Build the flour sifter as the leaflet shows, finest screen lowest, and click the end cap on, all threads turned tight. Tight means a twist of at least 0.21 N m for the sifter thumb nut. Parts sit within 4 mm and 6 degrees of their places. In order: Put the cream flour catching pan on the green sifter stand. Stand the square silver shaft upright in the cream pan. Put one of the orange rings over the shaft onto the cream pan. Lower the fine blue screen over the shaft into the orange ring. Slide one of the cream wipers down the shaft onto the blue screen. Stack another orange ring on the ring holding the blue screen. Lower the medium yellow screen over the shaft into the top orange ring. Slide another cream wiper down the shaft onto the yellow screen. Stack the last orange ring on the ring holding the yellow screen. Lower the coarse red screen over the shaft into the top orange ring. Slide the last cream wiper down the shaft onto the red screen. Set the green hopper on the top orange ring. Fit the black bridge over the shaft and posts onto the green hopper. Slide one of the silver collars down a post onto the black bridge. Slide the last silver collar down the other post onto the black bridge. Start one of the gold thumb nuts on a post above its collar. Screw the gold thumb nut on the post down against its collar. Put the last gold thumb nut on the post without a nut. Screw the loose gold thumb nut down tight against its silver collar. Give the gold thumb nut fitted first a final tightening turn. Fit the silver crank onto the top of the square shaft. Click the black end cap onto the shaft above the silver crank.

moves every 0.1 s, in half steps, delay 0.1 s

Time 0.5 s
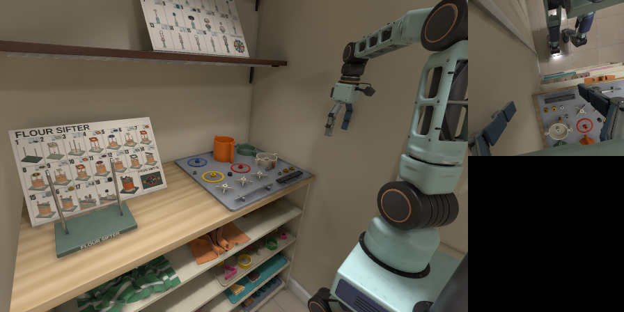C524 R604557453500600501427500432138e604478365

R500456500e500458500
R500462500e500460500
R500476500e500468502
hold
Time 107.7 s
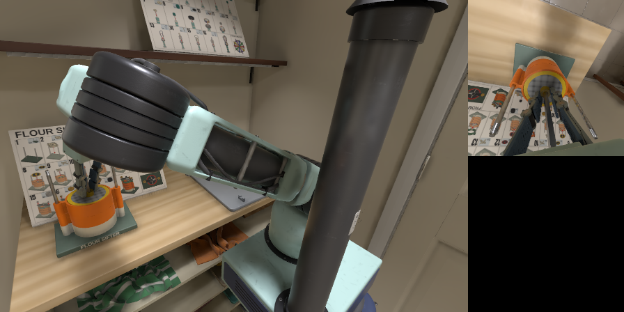C524 R401588382468594513463500407021e475515302

R498522500498500494500
R496524502496500492500
R496526504496500492500
R498516500498500494500
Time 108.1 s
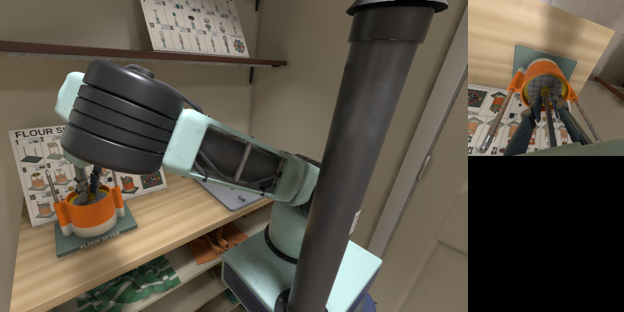C524 R400592382472595511463500407021e472517305

hold
R500500498
R500500500
R500500500500500500513
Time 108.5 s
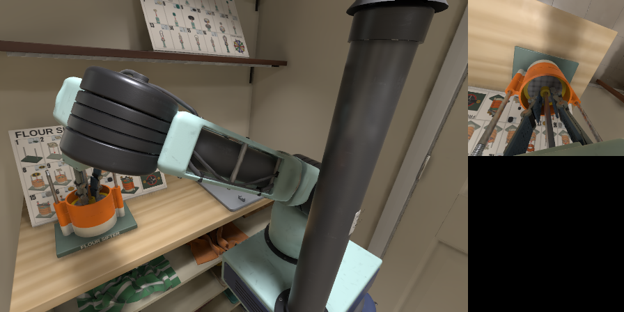C524 R400594382474596510463500407021e472518305

hold
hold
hold
hold
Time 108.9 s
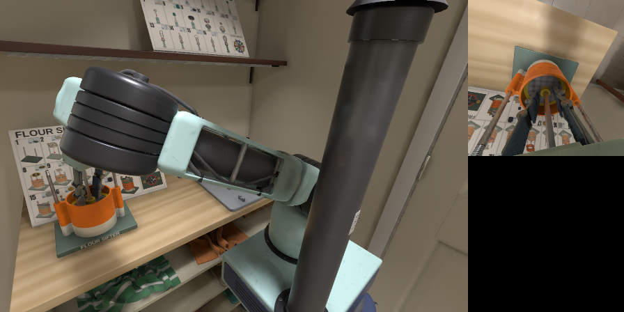C524 R400594382474596510463500407035e472518305

hold
R500472500e504494500
R500440500e510482502
R500412500e514470508
R500400502e516464512
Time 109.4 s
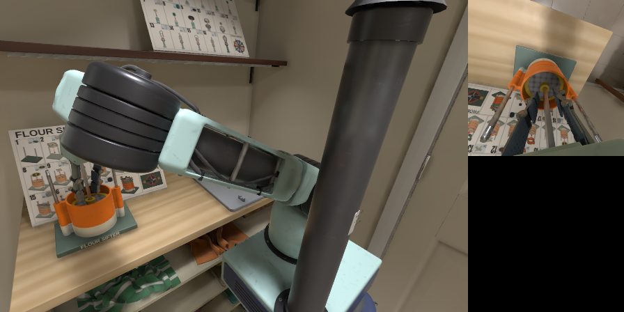C524 R400587382473596511463500407035e473516305

R502394502e516462516
R506396504e516462520
R518404512500496500500e518460524
R534418524498492500500e520460526
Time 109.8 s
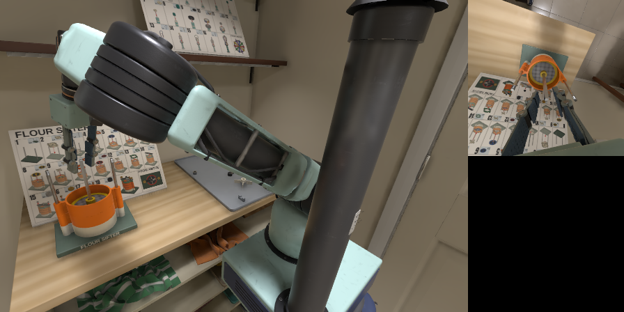C524 R401565382474596511463500407035e476508308

R556448538498486500500e524458524
R574480549498480500506e526458524
R582506555498478500500e526462524
R586520559498478500500e524464528
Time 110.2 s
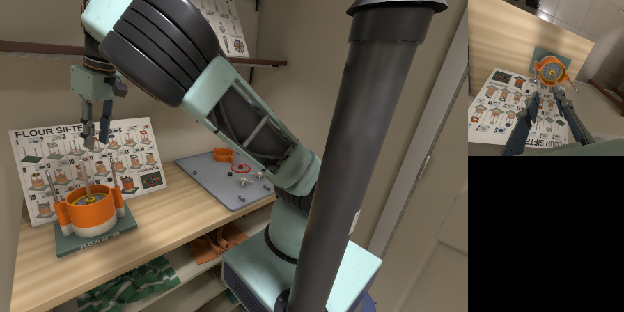C524 R412553390472596507473499404035e482499313

R588528559498478500500e520466534
R588532557498478500500e518468538
R586536555498478500500e516470544
R584538557500478502500e516472550
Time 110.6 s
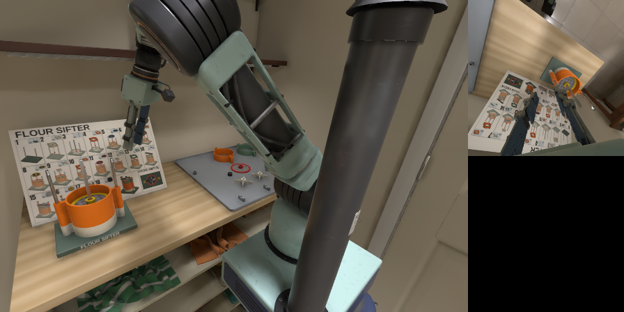C524 R432558402471596501489497401041e487491321

R586538557500478502500e514474556
R586538555500478502500e512478562
R586540557500478502500e511480568
R584538557500478502500e511484574
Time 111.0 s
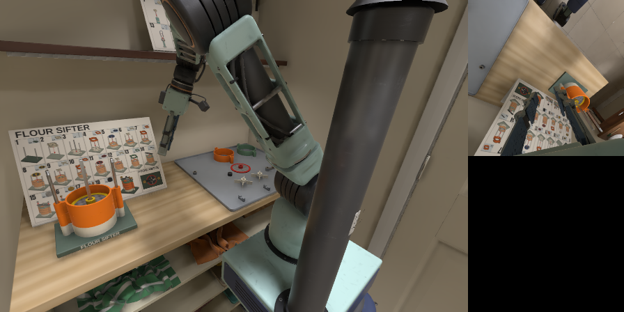C524 R453568416469595494509496400041e491484338

R586538557500478502500e509490578
R584538555500478504500e505498580
R584538555500478504500e503504584
R584538557500478504500e501510586
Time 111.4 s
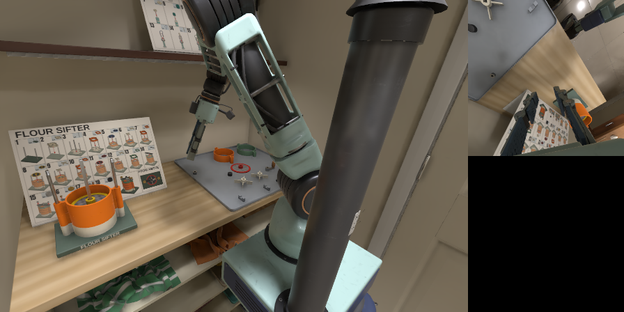C524 R469576427468594489524496403041e492482351

R584538557500480504500e501518590
R586538557500480504500e503524592
R586538557502478504500e505528594
R586538557502478506500e511534594
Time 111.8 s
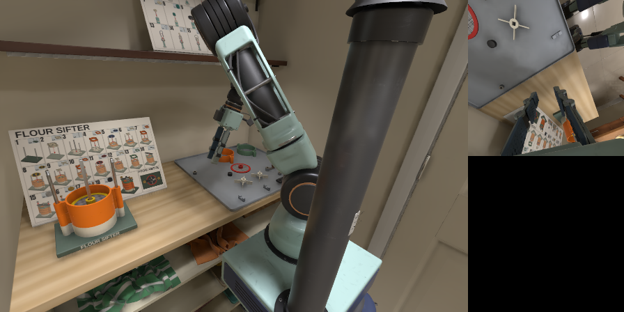C524 R488584439467593482539496408041e493486372

R584540557500480506500e519540596
R582544555500480506500e525544594
R580548553502480506500e529546590
R572552547502484506500e529548582
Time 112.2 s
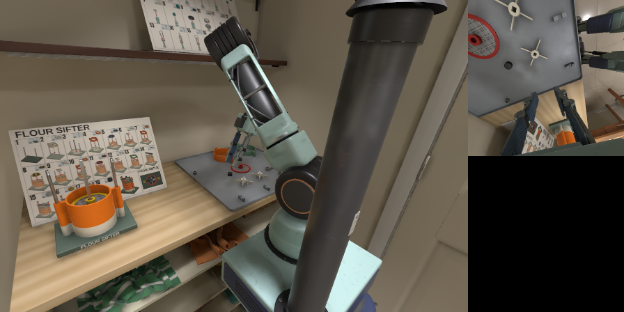C524 R507593451466591476554498416041e497495394

R548552530502490504500
R524546516502494502500
R508526506
hold
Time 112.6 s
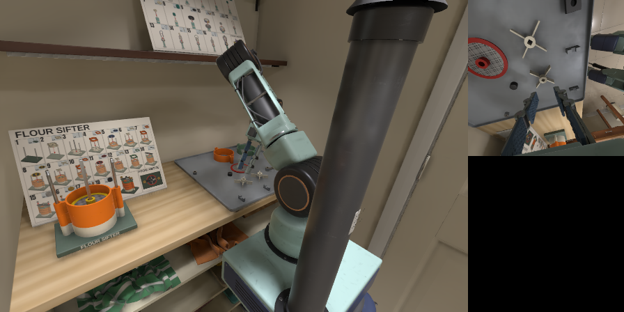C524 R518605458466590473562500422041e503505408

hold
hold
R500514500
R500528500
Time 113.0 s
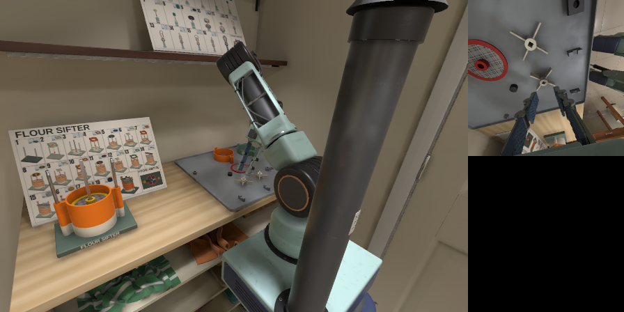C524 R518605458466590474562501422041e503504408

R500534500
R500532500e492518510
R500530500e492518508
R498524500e494514506
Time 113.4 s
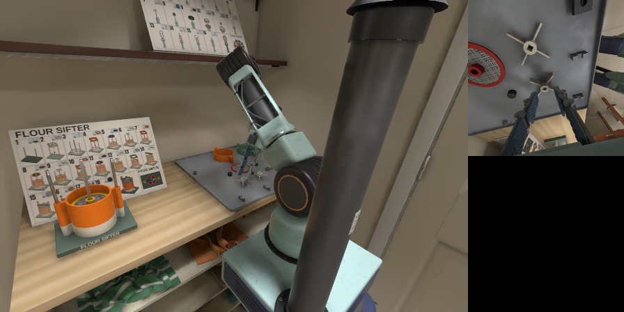C524 R518612458466590474562501422041e502508410

R500516498
hold
R500500500
R500498500500500500460
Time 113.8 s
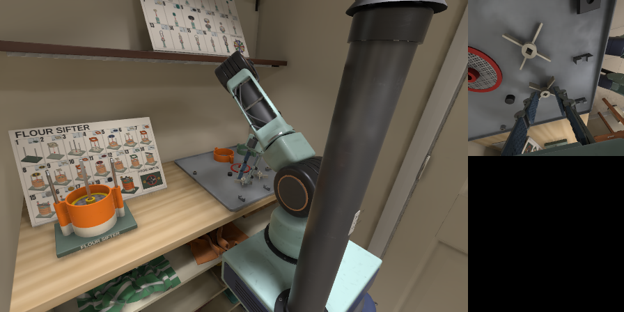C524 R518616458466590474562501422041e501510411

hold
R500500500
hold
hold
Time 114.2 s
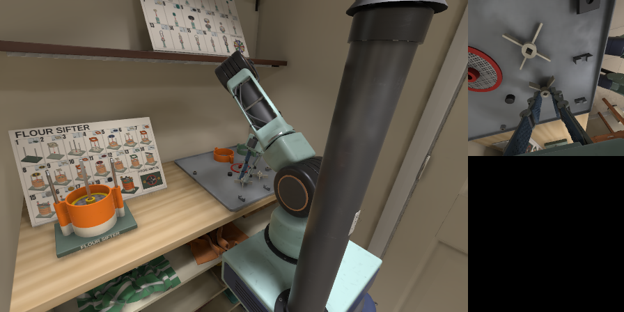C524 R518615458466590474562501422021e501510411

hold
hold
hold
R498474500
R494446496
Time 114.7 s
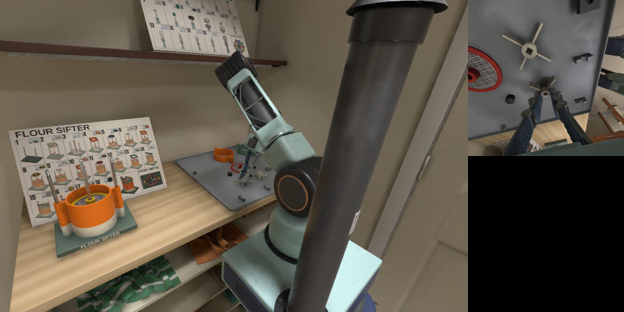C524 R518615458466590474562501422021e501510411

R478428484500504498500e490456456
R458428472500508498500e480450440
R440436462500512498500e479448428
R430444453500514498500e479450420
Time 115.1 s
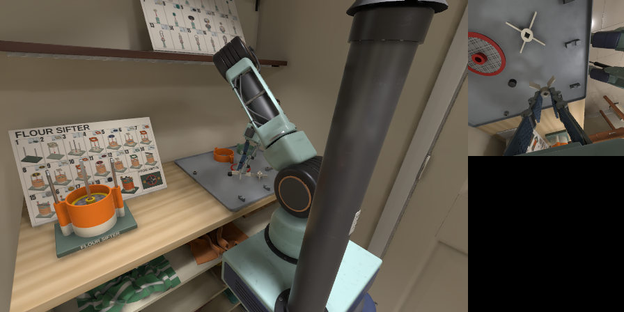C524 R513602455466591476559501420021e500500402

R424454449500514500500e483454418
R420458447500514500500e487458416
R420462447498514500500e493462416
R420462445498514500500e499464416
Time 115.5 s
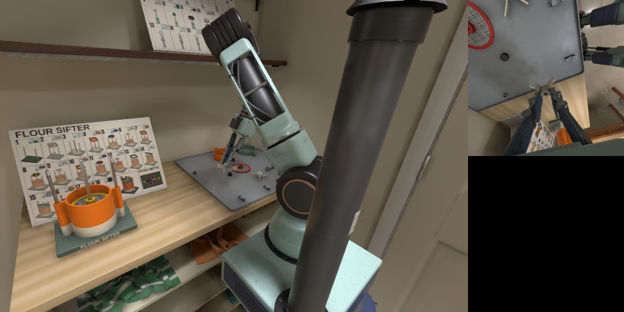C524 R497591444464591481550502413021e495489383

R420464445500514500500e505466414
R420464447500516500500e509470416
R418462447500516500500e515474420
R418462447498514500500e517478424
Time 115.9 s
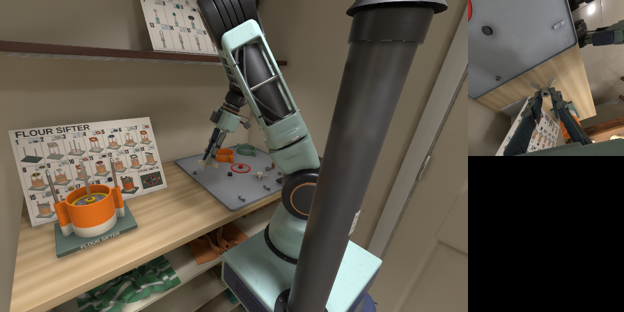C524 R479583433462591485539502408021e496482364

R420464445498514500500e517484430
R422464447500516500500e517488432
R420464445500516502500e515492434
R418464445500514502500e508498438
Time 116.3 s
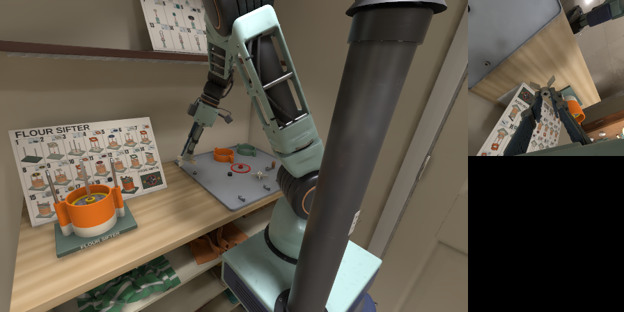C524 R459573420461592491526502404021e500478343

R418464447500514502500e500504440
R420464447498516502500e496510442
R420462445498516502500e494514444
R420464447500514502500e490516446
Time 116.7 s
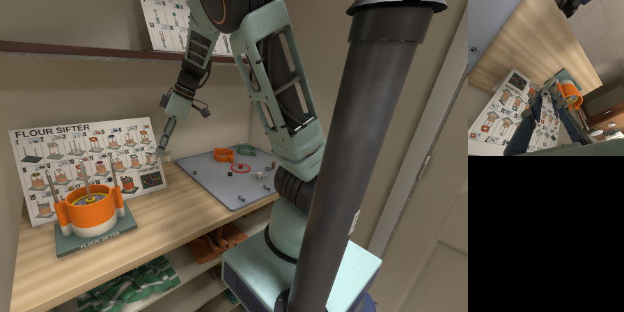C524 R441565408459591495515502401021e499480330

R418464447500514502500e488518450
R418466445500514504500e486522454
R418470445498516504500e482526456
R418474445498516504500e480526460
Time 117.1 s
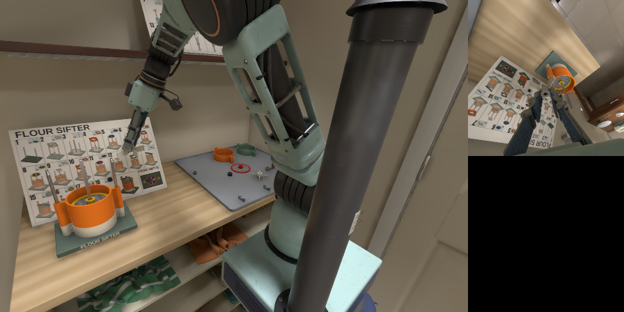C524 R425558398458591500505502400021e497483322

R418482445500514504500e478530464
R420492447500514504500e476532466
R436504457500512504500
R456510472500508502500
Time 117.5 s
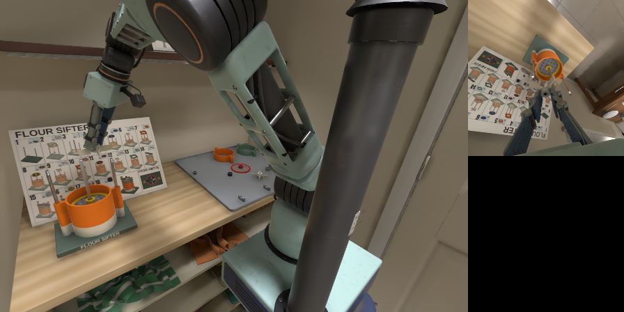C524 R406554385456590505492501400021e490492312

R476506486
hold
hold
R502500500
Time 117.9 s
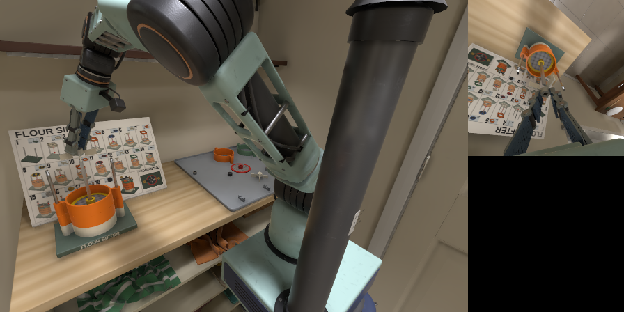C524 R401555382456589506490501401021e489493311

hold
R500504500
R500508500
R500512500
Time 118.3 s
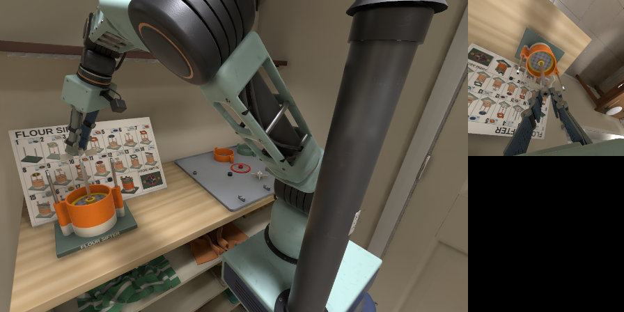C524 R401556382456589506490501401021e489493311

R500512500
R500512502
R500510502
R500510500
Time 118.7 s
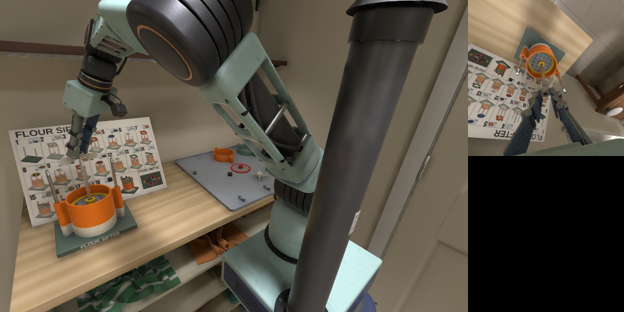C524 R401558382456589506490501401021e489493311

R500512498
R500512498
R500510500
R500510502e496506496
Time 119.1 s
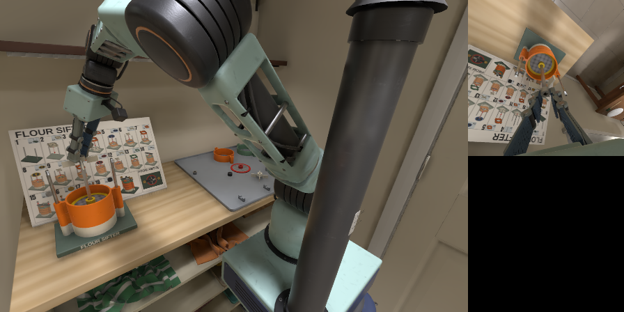C524 R401561382456589506490501401021e489494311

R500510502e496506496
Re498502498
hold
R502500500
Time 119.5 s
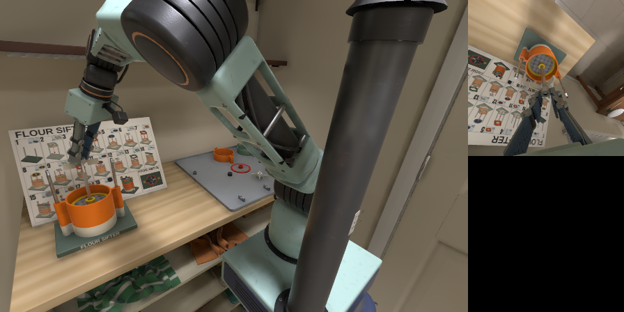C524 R401562382456589506490501401021e488494310

hold
R500502500
R498520500
R498540500
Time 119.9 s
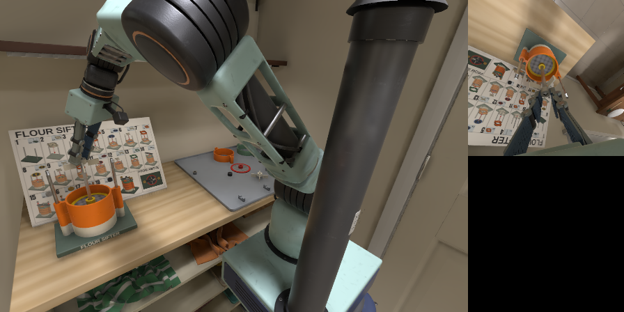C524 R401563382455589506490501401021e488494310

R500552500500502502500e490514494
R502556500e488518492
R500558498e486516494
R500556500e484514498
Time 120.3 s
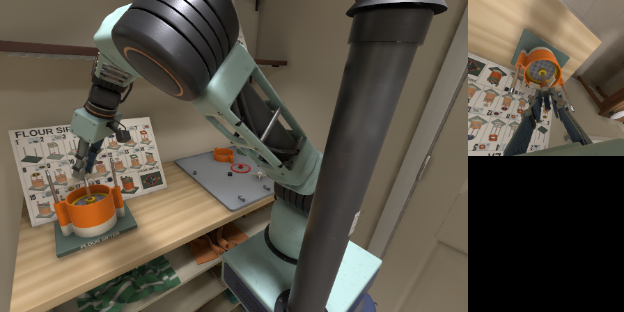C524 R401575382455589506489501401021e486497309

R500556500e484516498
R500556498500502500500
R500550500
R502540500
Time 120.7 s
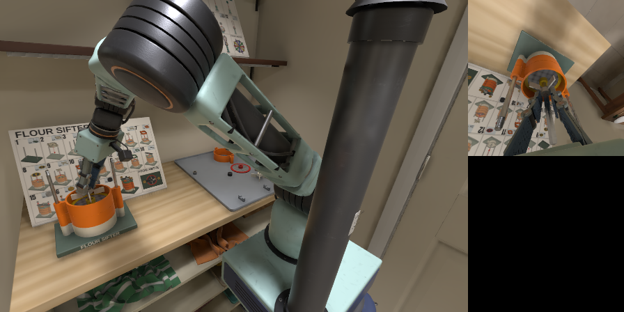C524 R401588382455589506488501401021e482501309

R502524500
hold
hold
hold
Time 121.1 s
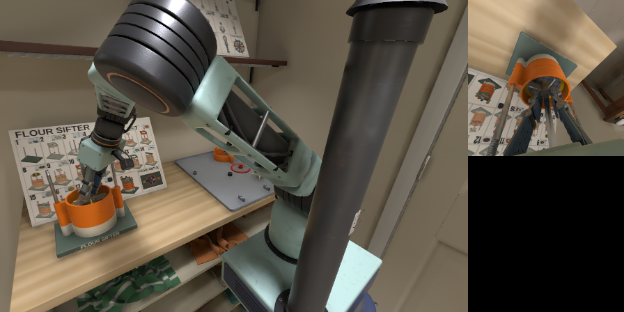C524 R401591382455589506488501401021e481502310

R500500498500500500513
hold
R500500500
hold
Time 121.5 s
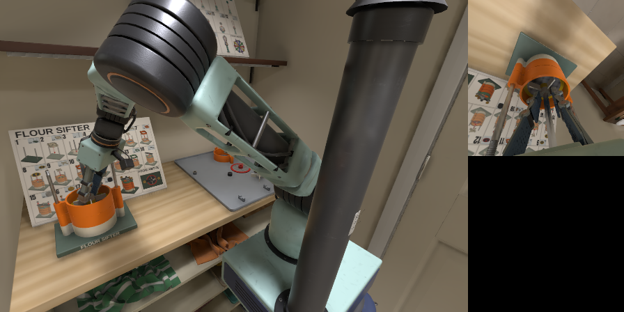C524 R401591382455589506488501401034e481502309

hold
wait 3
R500472500
R500442500e516486496
R500416500e520482496
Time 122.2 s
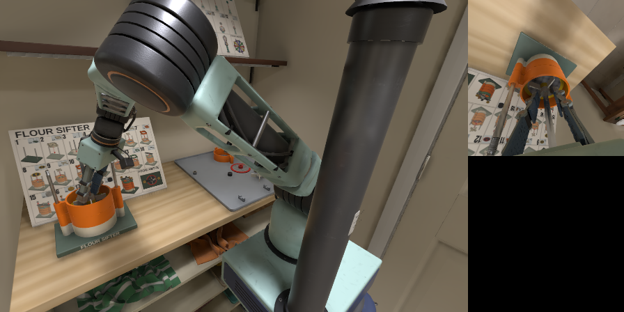C524 R401589382455589506488501401034e482501309

R500404500e524476500
R502398502e524474506
R508402508500498498500e522476512
R522420522500496496500e518476518
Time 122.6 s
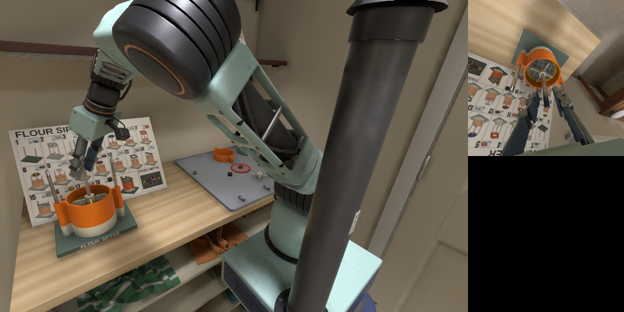C524 R401566382455589506488501401034e488495310

R538446536502494496500
R554480552504492494500
R569508565504490492516e506478536
R573522571502488492500e502482538
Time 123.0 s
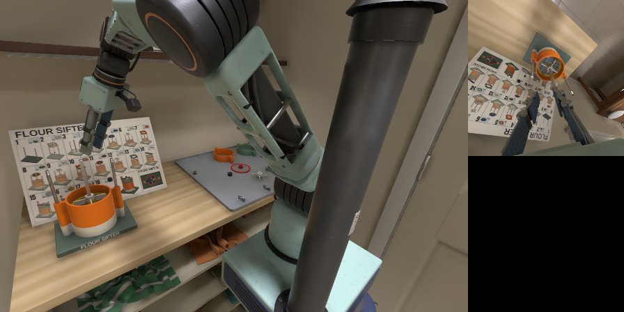C524 R411557391458591506493504400034e491489316

R575528573504488492500e500484542
R575530571504488492500e500484544
R573528569504488492500e496488544
R573528571504490490500e494490546
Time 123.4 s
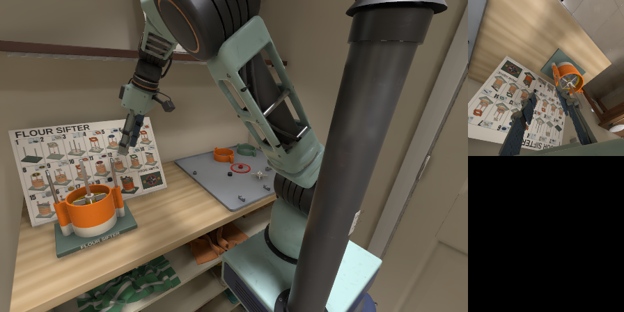C524 R428563407463593505503506400050e491486326

R575528571504490490500e494492550
R573528569504488492500e494494552
R575528571504488492500e492498554
R575528571504490492500e490500558
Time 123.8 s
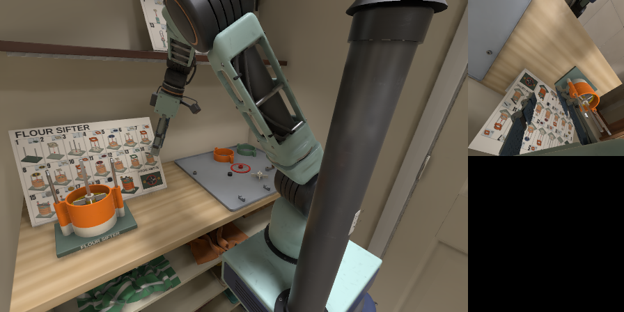C524 R442568420468595504511508401050e490484335

R573528571504490492500e490502560
R575528571504488490500e490506562
R573528569504488490500e489510564
R573528569504488492500e489514566
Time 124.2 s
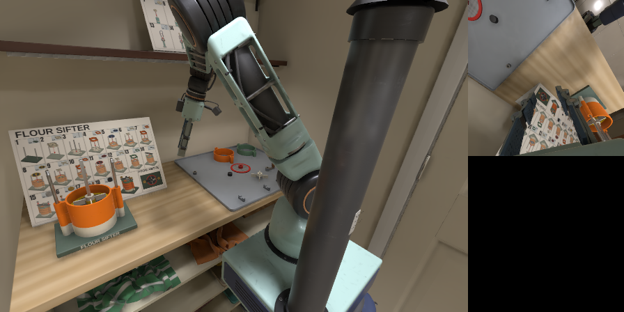C524 R459575435474596504520510403050e488485348

R573526571502488492500e491518568
R575528573502490492500e493520572
R573528571504490492500e495522570
R573528569504488492500e497524570
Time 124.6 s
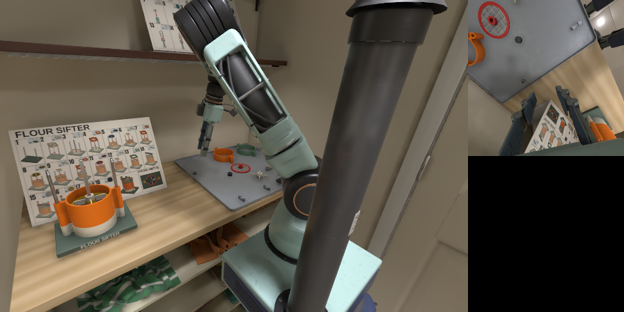C524 R476581451479598503530509405050e487489364

R575528569502488492500e501526574
R575528571502488492500e507528574
R573528571504488492500e511532574
R571528571504488492500e513536572
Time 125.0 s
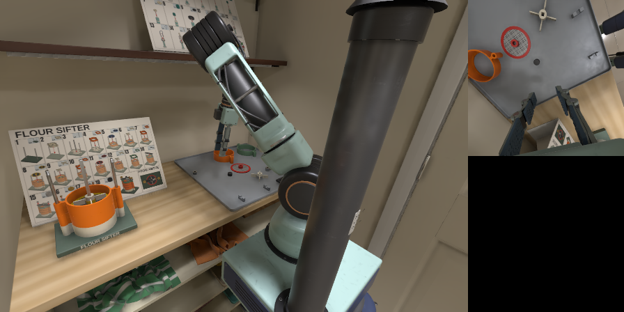C524 R493587466485599502539508408050e487495381

R571528573502488492500e517540576
R565528577502488492500e521544576
R555530582502486492500e523550576
R531530586502486492500e523560574
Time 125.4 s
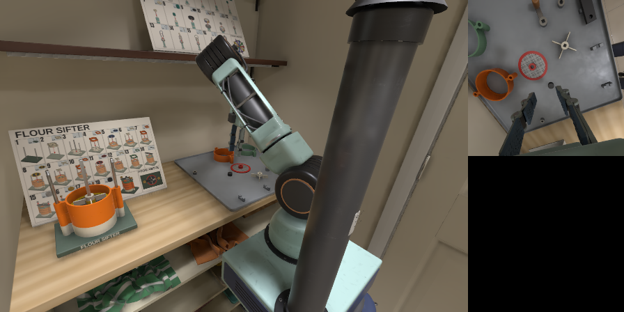C524 R508593482491600501549505413050e492504399

R505530588502486492500
R473526584502488492500
R453522576502488492500
R454524558
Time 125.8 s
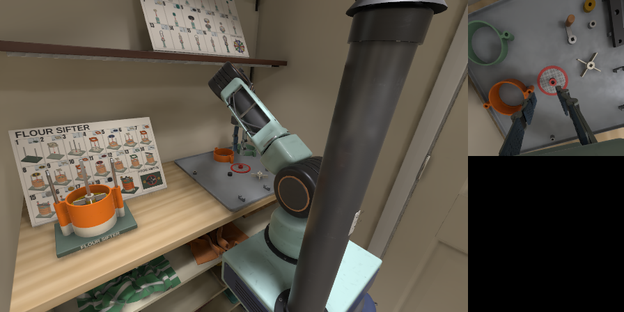C524 R510600501498600500558501418050e498518415

R468526538504496498500
R482514518
R492504506502498500500
hold
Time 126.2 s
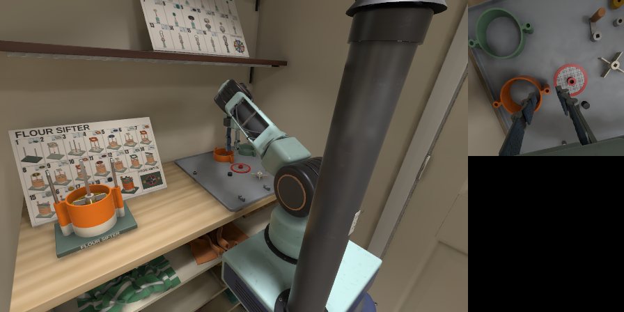C524 R504605509501600501562500421050e501528421

hold
R498512500
R498526500
R500534500e490516502
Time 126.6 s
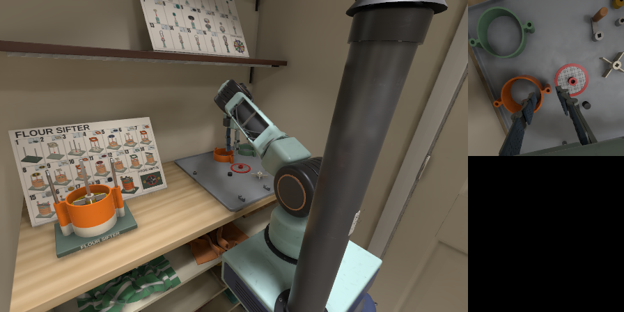C524 R503606510501600501562500422050e501529421

R500532500e492516502
R500528500e494514502
R500526500
R500514500
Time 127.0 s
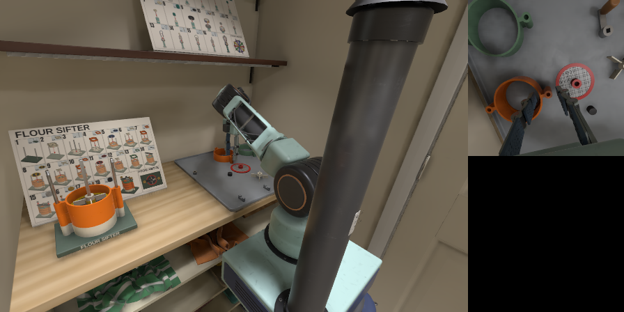C524 R503613510501600501562500422050e499533422

hold
hold
R500500500500500500460
R500500500500500500460
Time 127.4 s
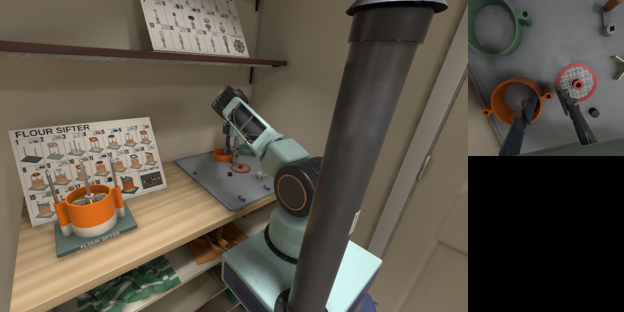C524 R503614510501600501562500422050e499533422

R500500500500500500460
R500500500500500500460
hold
hold
